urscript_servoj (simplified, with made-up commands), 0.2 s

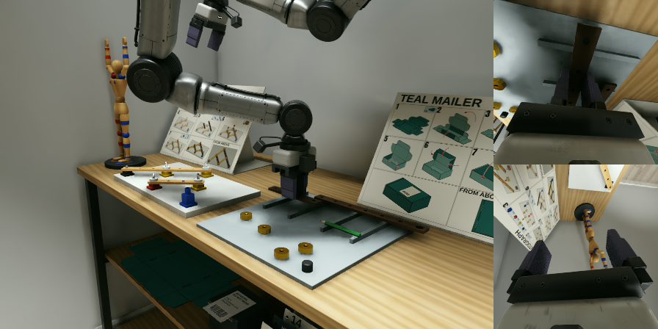R joints 53 -17 -57 73 39 -90 10, 494 237 396, 15 35 -93, -85 53 6, 94. L joints 24 18 -103 101 20 -78 -42, 145 11 48, 0 0 -100, 63 -78 0, 23. Torso joints 543. Camera -702 146 336, 97 -3 -25, -3 -100 -1
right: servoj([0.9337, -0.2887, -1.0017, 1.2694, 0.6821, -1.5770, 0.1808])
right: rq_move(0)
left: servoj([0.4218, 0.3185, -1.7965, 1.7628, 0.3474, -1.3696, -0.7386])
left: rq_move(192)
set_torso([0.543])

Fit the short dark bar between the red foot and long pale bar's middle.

right: servoj([0.9342, -0.2899, -1.0018, 1.2679, 0.6819, -1.5764, 0.1809])
left: servoj([0.4307, 0.3530, -1.7705, 1.8515, 0.3565, -1.4315, -0.6974])
left: rq_move(255)
